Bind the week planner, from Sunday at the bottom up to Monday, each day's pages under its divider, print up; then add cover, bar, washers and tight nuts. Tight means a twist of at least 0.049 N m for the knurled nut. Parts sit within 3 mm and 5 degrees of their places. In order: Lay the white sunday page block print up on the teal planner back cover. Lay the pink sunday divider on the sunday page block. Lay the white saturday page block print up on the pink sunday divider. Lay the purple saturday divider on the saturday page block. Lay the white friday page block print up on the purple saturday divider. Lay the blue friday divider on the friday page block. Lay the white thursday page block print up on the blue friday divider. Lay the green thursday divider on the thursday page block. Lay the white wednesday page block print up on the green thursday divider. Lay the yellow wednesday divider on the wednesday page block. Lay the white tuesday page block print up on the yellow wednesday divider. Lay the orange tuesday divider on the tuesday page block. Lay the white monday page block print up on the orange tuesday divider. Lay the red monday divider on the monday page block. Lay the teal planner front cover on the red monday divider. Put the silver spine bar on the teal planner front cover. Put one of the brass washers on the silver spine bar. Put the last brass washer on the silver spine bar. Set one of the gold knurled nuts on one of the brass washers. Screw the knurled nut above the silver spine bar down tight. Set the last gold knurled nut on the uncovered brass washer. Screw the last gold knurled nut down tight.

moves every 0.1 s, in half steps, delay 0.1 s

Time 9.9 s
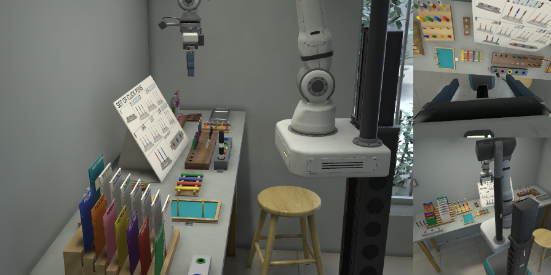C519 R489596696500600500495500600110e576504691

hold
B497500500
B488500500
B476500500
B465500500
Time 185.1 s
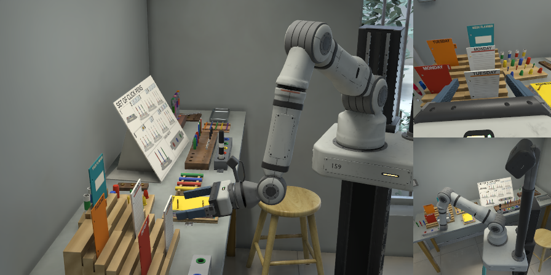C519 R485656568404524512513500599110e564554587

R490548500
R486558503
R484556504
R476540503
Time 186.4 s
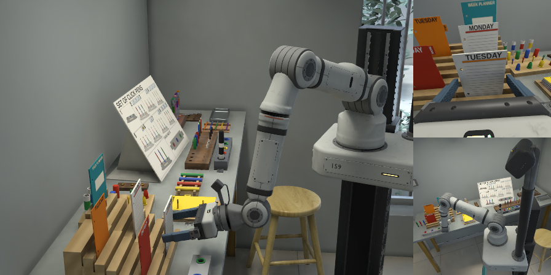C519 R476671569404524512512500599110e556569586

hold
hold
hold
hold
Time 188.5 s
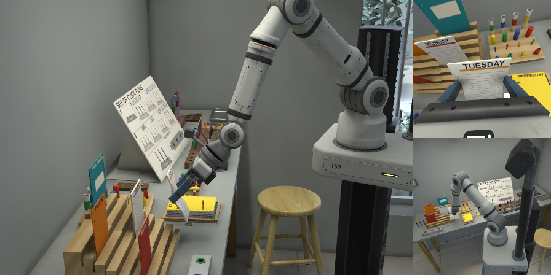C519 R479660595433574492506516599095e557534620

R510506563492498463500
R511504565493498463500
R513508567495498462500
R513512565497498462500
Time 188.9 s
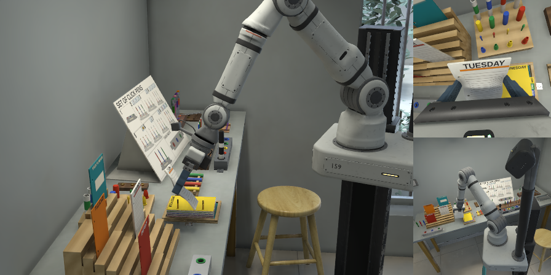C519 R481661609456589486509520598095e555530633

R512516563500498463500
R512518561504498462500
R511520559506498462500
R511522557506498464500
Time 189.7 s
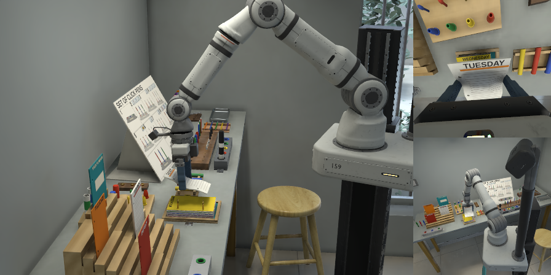C519 R486669635510599491514508599095e542541646

R506514525508498482500
R504508516504498489500
R502502508
hold
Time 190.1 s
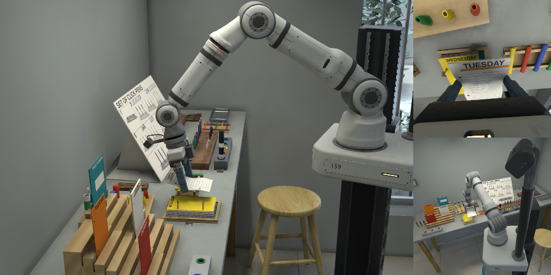C519 R487673641525597497512500599095e537548648

hold
hold
hold
R504500489502500498500
R505502476501500496500
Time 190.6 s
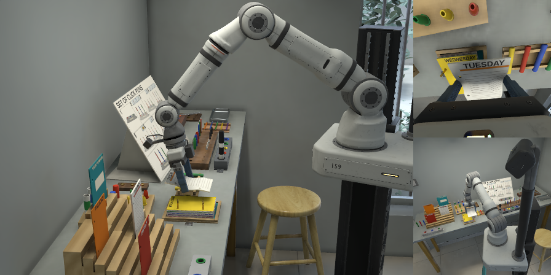C519 R487673641525597497512500599095e537548648

R509504457500500492500
R512506444497500488500
R510506446497500488500
R509508459498500492500
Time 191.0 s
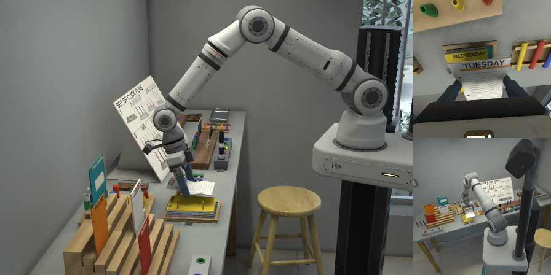C519 R489674633531595496512500599095e536551643

R505510476499500496500
R502512489
R499514496
R500516500
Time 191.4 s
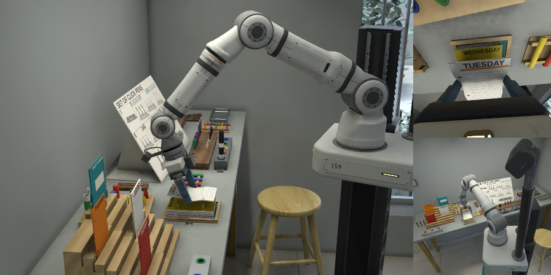C519 R490676627534594496512500599095e535554640

R500516500
R500514500
R500508500
hold
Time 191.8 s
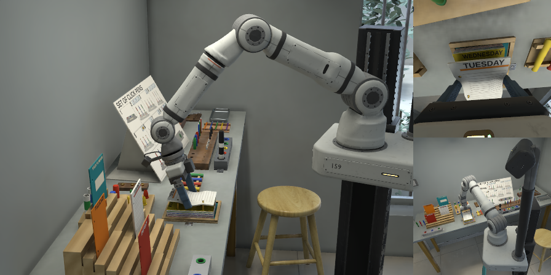C519 R490679626534594496512500599095e533556639

hold
R500500500500500500515
hold
hold
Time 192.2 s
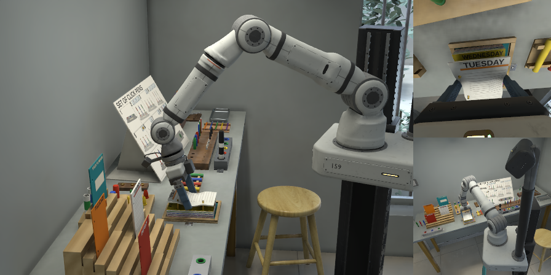C519 R490680626534594496512500599096e533556639

hold
hold
hold
R501498504
R501494504
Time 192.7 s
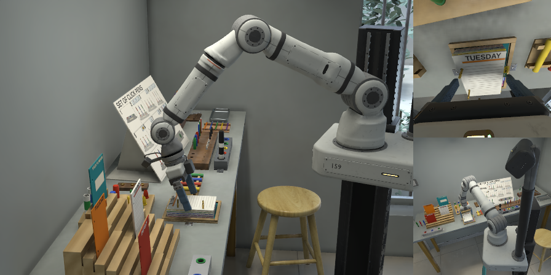C519 R490680626534594496512500599110e533556639

R500490500498500502500
R498484492495500507500
R494470483493500514500
R492456475488498521500
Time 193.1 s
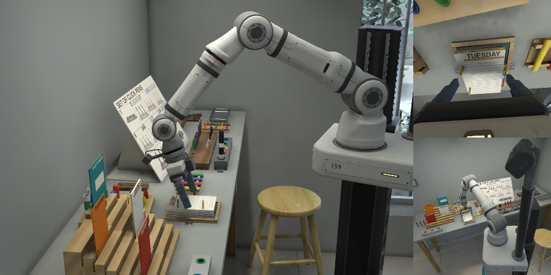C519 R490677626531595494512502599110e535554640

R490444467486498528500
R490436463484500530500
R487434460485500534500
R484438457488498536500
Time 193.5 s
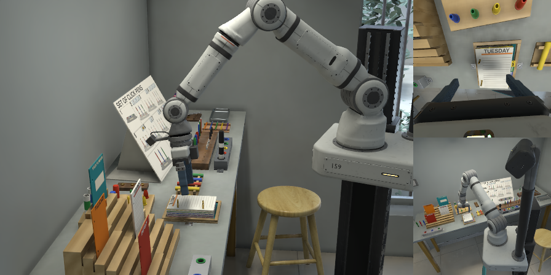C519 R488665619511598484510515598110e543541640

R483442451490496535500
R480448447492496535500
R476454442492496537500
R473458436494496536500
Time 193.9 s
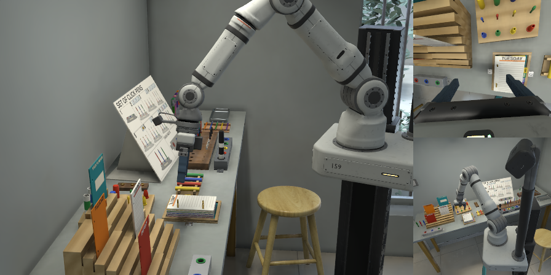C519 R484653608485596477502524597110e554530638

R471464429496494536500
R468470421496494536500
R467476417498496537500
R464476414500496537500
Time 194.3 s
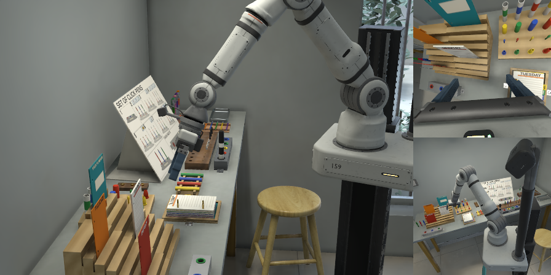C519 R477646592461588473491526596110e560526632

R463476412501496539500
R461478412503498538500
R462478416505502538500
R463478418506504536500
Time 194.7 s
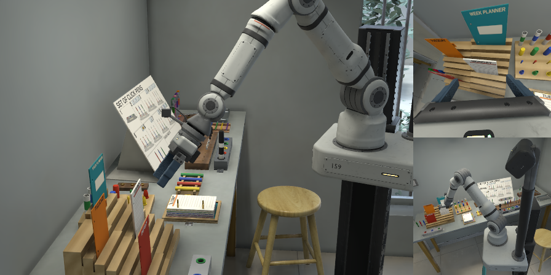C519 R469641574438574474483520596110e561529622

R463480420508506535500
R462482425508508537500
R463484428508510535500
R464486430508512535500
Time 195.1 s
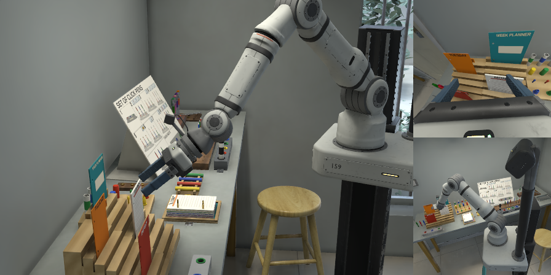C519 R461637557420557482484510598110e561536609

R464486434508514533500
R465488438508518533500
R467490444507520531500
R470494449505522530500
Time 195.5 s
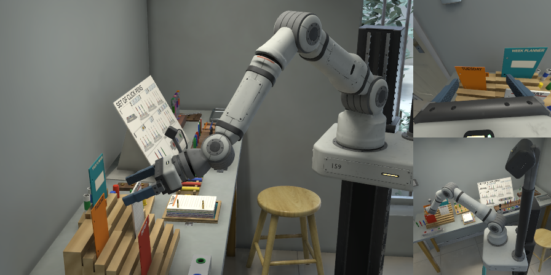C519 R453635543407536495495501600110e559549596

R474492457502520526500
R479494464501518520500
R486494476499514515500
R493498487498508509500
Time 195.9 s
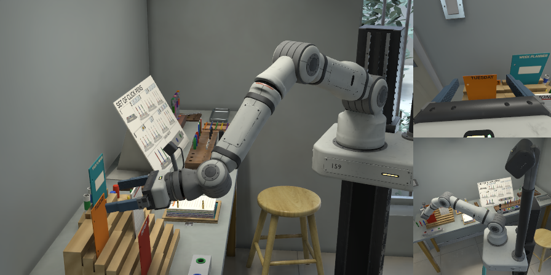C519 R448634534403520510510499599110e557566586

R497498495
hold
hold
hold
R494504501
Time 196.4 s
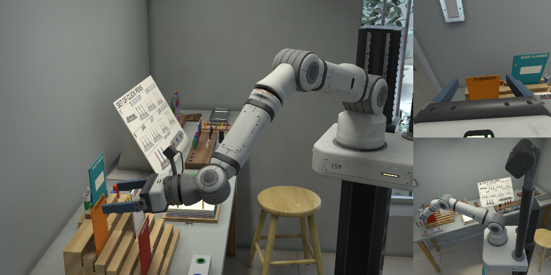C519 R448633533402518512512500599110e557571584

R488510503
R480516503
R472518502
R468516503
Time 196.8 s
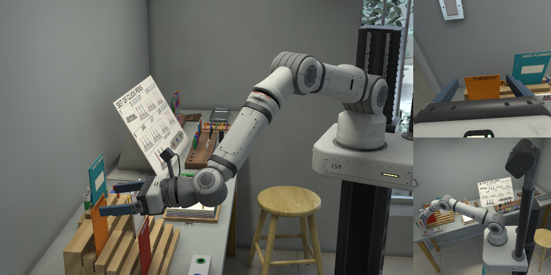C519 R445635533402518512512500599110e556573584

R468510503
R474506504
R482502504
R492502502
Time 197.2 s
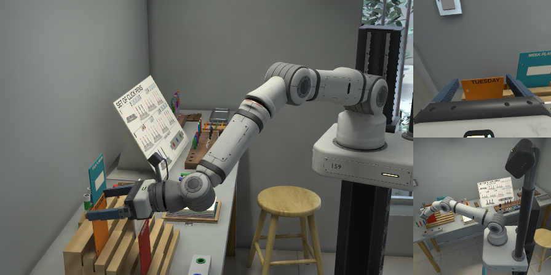C519 R439638534402518512512501599110e552580584

hold
hold
R500498500500500502484
hold
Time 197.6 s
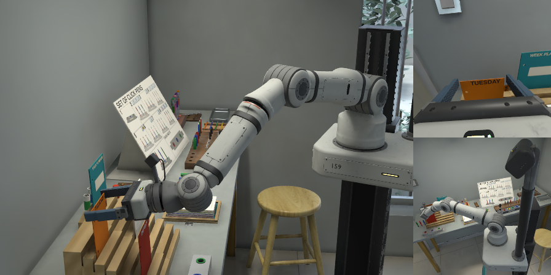C519 R438638534402518512512500599110e552581585

hold
hold
hold
hold
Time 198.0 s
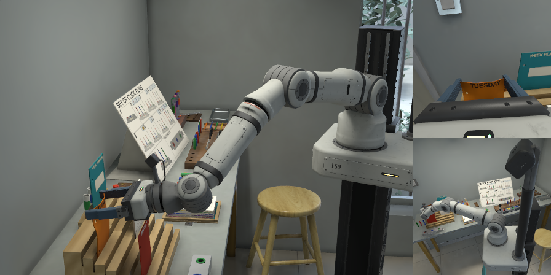C519 R438638534402517512512500599095e552581585

R500488500
R502474500
R508456500
R518442500502500498500
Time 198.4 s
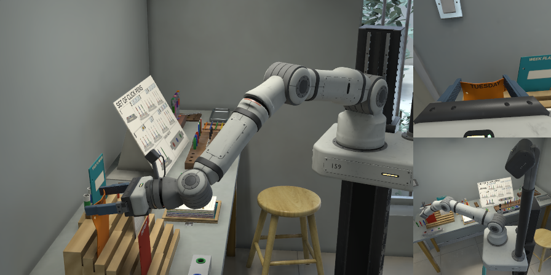C519 R438635534402517512512500599094e552579585

R536424496
R552416496
R561412498
R565416506502500502500
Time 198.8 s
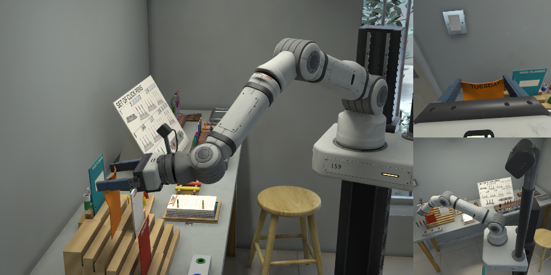C519 R446619533402518512512500599094e558565586

R561444535509496502500
R558478567515490501500
R549508587518486500500
R542526595516484500500
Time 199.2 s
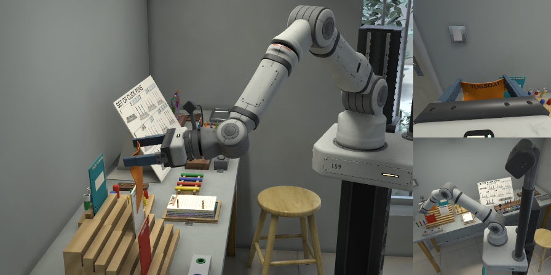C519 R460609543402516508506492599094e566545592

R538536596514484499500
R538534596512484497500
R539534598509486494500
R537534598506486492500
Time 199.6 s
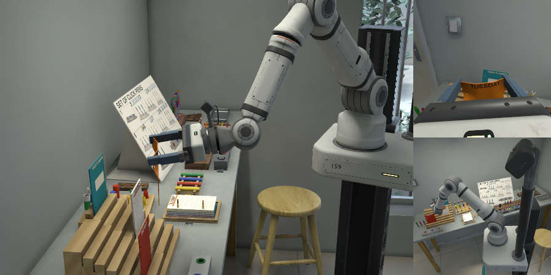C519 R468616563401517497494482598094e569534603

R535536597502486491500
R535536597500488490500
R533536597497490486500
R531536598495492487500
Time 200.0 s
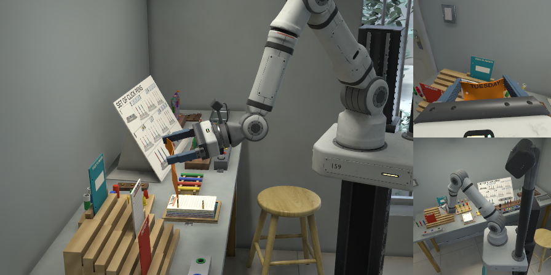C519 R476623584404524487483482597094e568527615

R529536600493494485500
R529536600490494484500
R529536600488496484500
R528540596488500482500
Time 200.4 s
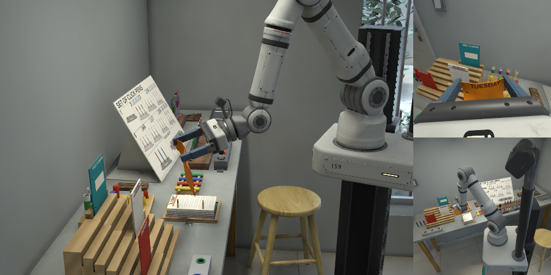C519 R482631606408533480476490597094e565524628

R529556582491502478500
R526572560496502474500
R500580529503502469500
R476580503506502464500
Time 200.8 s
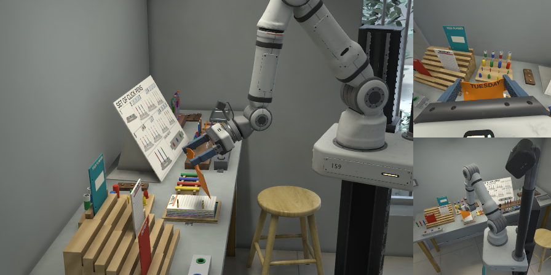C519 R488644621415548479476500597094e560525638

R466566495504504464500
R470552503500510463500
R478536511494516464500
R485526516490518467500
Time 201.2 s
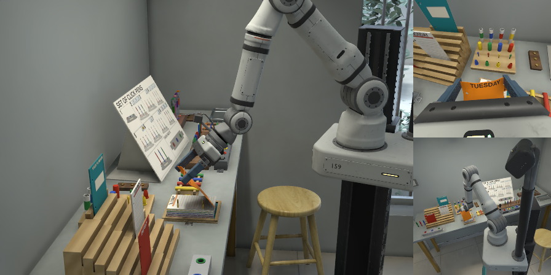C519 R481658621429569484482505598094e555529638

R490522519491520469500
R492522518491522471500
R494522518493524471500
R498524519495522470500
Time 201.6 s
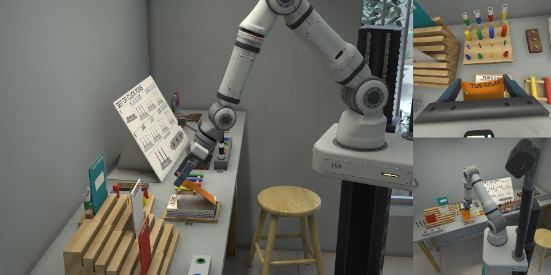C519 R479663625444582488499514599094e553531640

R502524518495522470500
R502522518495524470500
R504520518497524470500
R506520519500524471500
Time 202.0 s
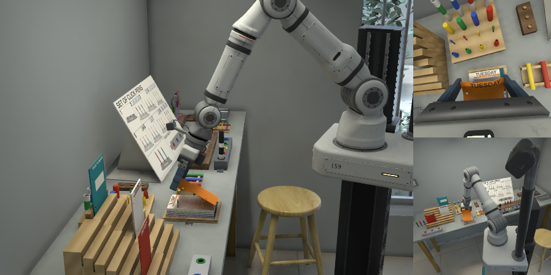C519 R479668629462592493520515597094e550533641

R508518519503524470500
R509516514503524470500
R509514512504520474500
R507512511505516478500
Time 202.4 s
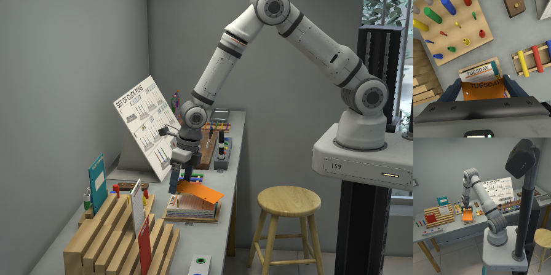C519 R481672632483598500539507592094e546537641

R506508509505512485500
R503504505502508491500
R502502502501504496500
hold
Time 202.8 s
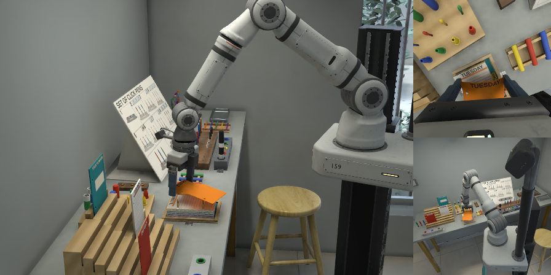C519 R482673634493600503547500588094e543541641

hold
hold
R495500495500492500500
R487500489500484502500
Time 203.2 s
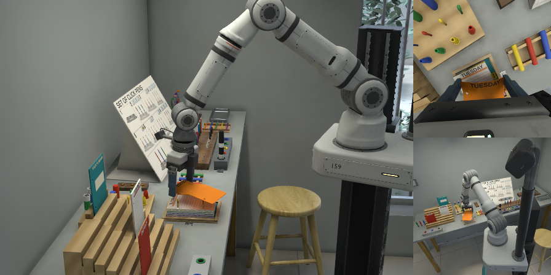C519 R482673634493600504546500589094e543541641

R481502482499476504500
R476502477499470506500
R479502480501472504500
R484502485500478502500
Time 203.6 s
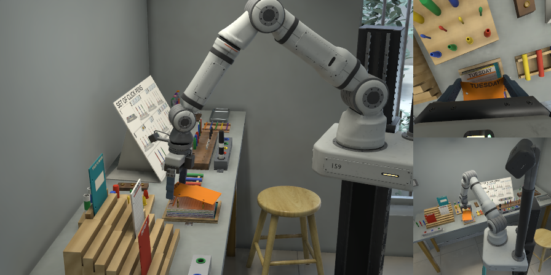C519 R478674630490599502529501596094e542543640

R490506492499486496500
R495510497498490490500
R498512498497492486500
R500512498497492488500
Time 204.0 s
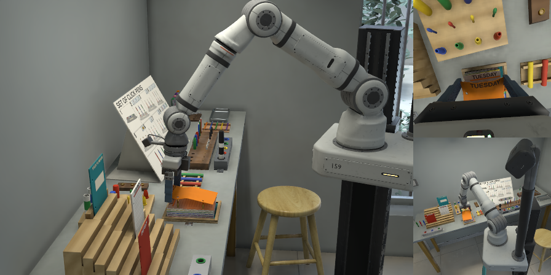C519 R476675628494600500519501598094e540545639

R498510498499490494500
R498506500500490500500
R498502498501492504500
R498502498499494506500
